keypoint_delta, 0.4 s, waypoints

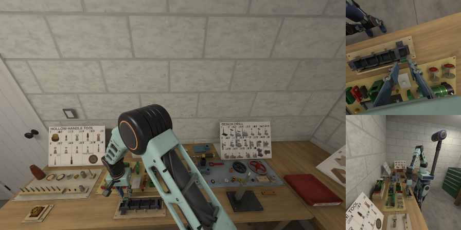R -259 683 350, 0 100 1, -100 0 -4, 31. Base. Camera 759, 0 48 88, 100 0 0

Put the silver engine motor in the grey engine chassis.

R610467611516500496481499515
